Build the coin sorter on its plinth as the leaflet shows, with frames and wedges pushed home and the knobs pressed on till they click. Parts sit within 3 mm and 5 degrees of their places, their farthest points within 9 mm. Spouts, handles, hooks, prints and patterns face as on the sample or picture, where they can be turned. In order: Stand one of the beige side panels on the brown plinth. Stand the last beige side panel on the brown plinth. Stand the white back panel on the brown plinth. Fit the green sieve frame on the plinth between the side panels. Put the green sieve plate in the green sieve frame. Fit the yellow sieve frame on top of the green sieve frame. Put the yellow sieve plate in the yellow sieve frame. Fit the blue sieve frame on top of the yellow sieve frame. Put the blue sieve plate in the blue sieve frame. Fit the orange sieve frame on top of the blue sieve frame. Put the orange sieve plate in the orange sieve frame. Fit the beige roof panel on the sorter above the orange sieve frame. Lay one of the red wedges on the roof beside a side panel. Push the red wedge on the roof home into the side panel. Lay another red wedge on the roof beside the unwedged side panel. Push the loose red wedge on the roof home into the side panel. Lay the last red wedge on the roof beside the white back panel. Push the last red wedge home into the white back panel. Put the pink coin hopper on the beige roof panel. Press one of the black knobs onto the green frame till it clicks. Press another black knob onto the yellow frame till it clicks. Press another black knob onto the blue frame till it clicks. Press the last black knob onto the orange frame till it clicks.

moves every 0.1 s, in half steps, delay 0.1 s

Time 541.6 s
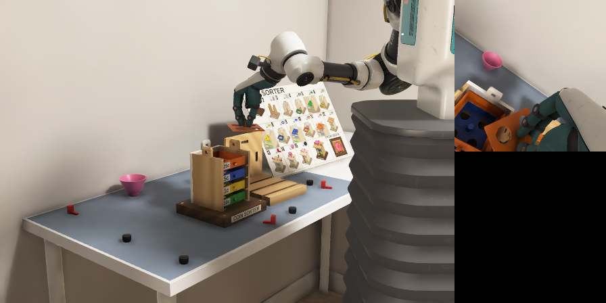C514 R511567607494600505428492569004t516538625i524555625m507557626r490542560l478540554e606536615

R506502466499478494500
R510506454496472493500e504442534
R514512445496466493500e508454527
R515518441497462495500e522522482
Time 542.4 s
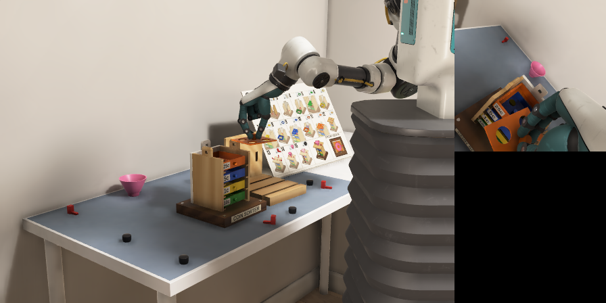C514 R516573590499600501406499535004t516538625i524555625m507557626r490542560l478540554e613540610

R506544455501470504500
R499536471501478504500
R487528491500486502500
R481518507
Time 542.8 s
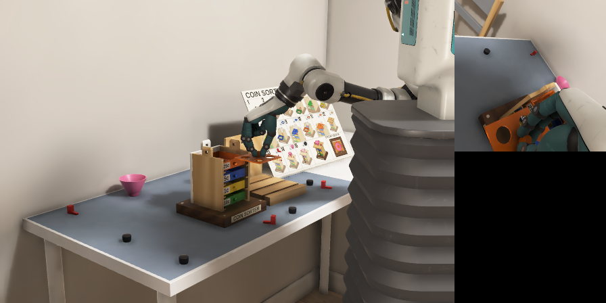C514 R517581581496600501401496515004t516538625i524555625m507557626r490542560l478540554e620553593

R483508508500498500500t499506498i499499500
hold
hold
R499496496502500500500
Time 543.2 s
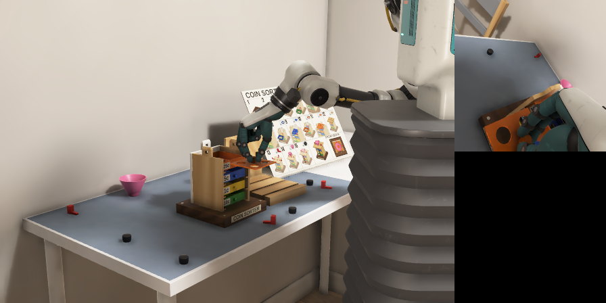C514 R515584583496600501401495511004t515538625i524556626m507557626r490542560l478540554e618553594

hold
hold
hold
hold
hold
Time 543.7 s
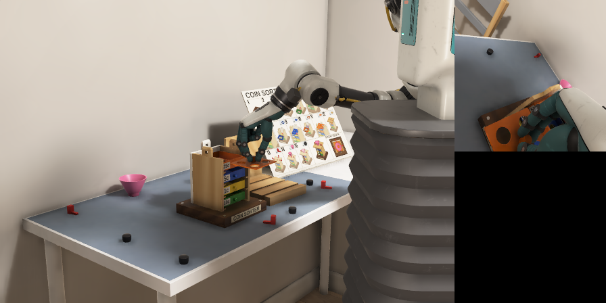C514 R515584582496600502401495511004t515538625i524556626m507557626r490542560l478540554e618554593

R497500497
R495500495
hold
R497498497
hold
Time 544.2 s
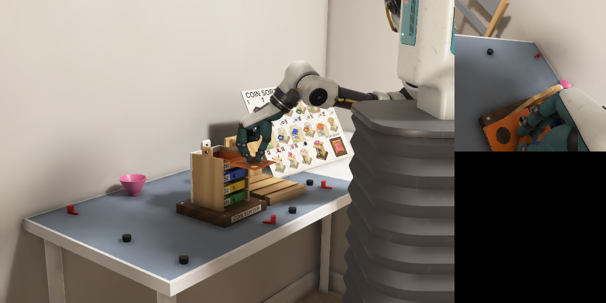C514 R514584582496600502401496511004t515538625i524556626m507557626r490542560l478540554e618555592

hold
R496492507499500502500
R491486514495500503500
R481488523
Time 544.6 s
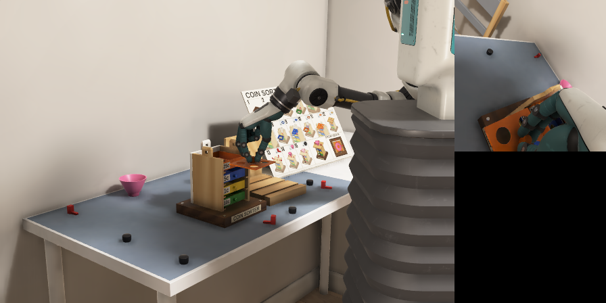C514 R514584583495600502401495511004t515538625i524556626m507557626r490542560l478540554e618553594

R468492528496500501500
R458496533
R451498536
R448498539
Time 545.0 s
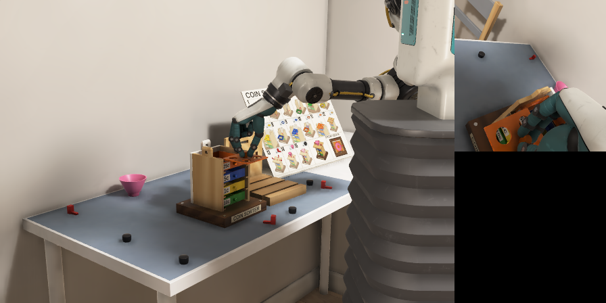C514 R509582589494600499401494511004t515538625i524556626m507557626r490542560l478540554e613543608

R448498539
R458500531
R468500522
R482498510
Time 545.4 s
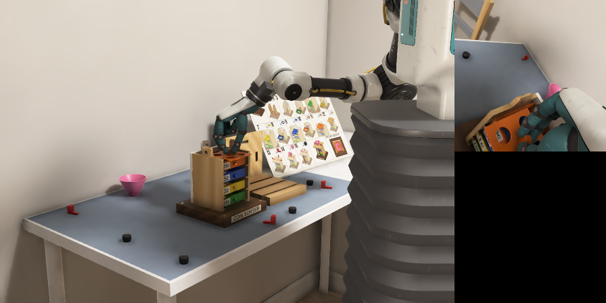C514 R499583597494600498401494512004t515538625i524556626m507557626r490542560l478540554e605543609

hold
R500498498
hold
hold
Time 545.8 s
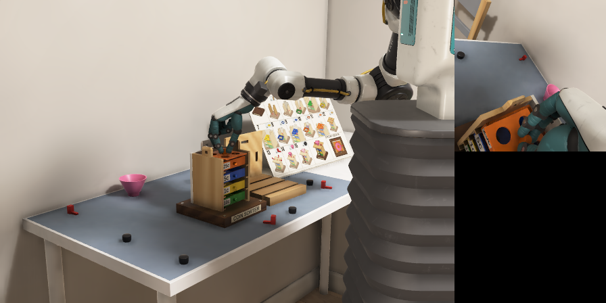C514 R497583599494600499401494512004t515538625i524556626m507557626r490542560l478540554e603544609

hold
R495500503
R487502507
R484502510
R486502510502502500500
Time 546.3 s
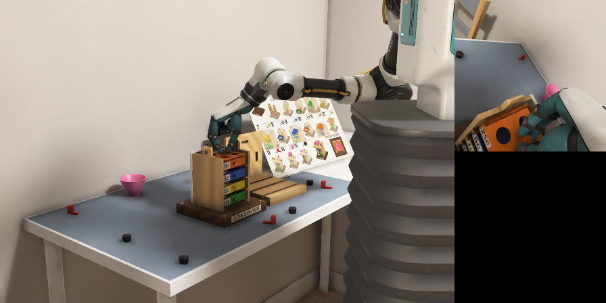C514 R496583600494600499401494512004t515538625i524556626m507557626r490542560l478540554e602545608

R491502506504502501500
R496500499504500501500
R499500496504500501500
R499498496506500501500
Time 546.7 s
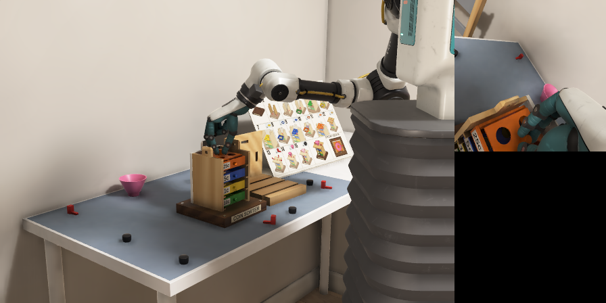C514 R494584601494600501401494512004t515538625i524556626m507557626r490542560l478540554e601548606

hold
R501500496504500499500
R501500494
R500500492t499505499i499497499
